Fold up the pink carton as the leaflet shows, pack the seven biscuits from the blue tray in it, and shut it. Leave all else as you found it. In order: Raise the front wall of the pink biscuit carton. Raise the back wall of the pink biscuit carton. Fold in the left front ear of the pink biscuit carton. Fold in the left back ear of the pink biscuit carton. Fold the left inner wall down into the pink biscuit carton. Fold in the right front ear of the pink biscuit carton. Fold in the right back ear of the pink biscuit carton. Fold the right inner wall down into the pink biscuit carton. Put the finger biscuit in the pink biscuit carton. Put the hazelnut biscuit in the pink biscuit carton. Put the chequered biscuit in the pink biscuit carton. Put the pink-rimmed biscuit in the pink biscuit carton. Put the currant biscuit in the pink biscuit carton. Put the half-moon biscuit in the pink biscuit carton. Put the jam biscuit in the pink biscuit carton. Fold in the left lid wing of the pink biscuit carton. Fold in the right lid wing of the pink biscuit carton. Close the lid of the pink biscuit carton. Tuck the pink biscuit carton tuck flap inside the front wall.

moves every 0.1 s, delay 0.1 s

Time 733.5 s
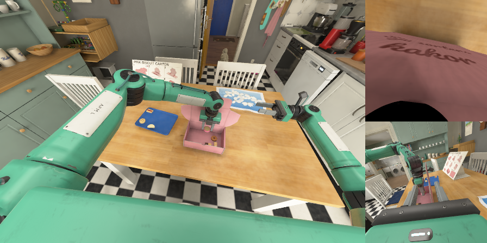C549 R593607369403500525525505597045e638614263 L535651368500600499598500478041e451564343 E506549

L499499499
hold
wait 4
L498499499
hold
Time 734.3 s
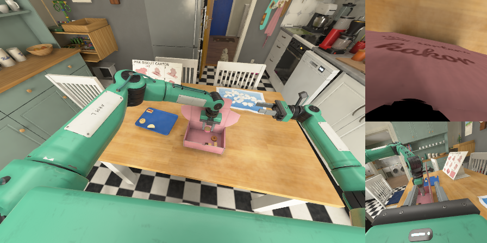C549 R593607369403500525525505597045e638614263 L535651368500600500598500478041e451564343 E506549

hold
hold
L499515498500501500500
L498531497
L498538498e508524496
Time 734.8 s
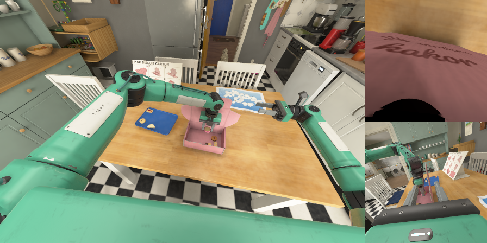C549 R593606369403500525525505597045e638614263 L535656367500600499597500477041e452568343 E506549

L499536499e509522495
L499529499e509520496
L499520499501500500509
L499509499
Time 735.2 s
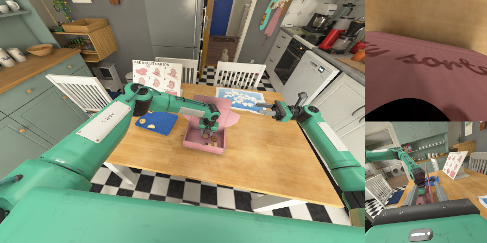C549 R593607369403500525525505597045e638614263 L535671367500600499597500477041e455576342 E506549

hold
hold
L499499499
hold
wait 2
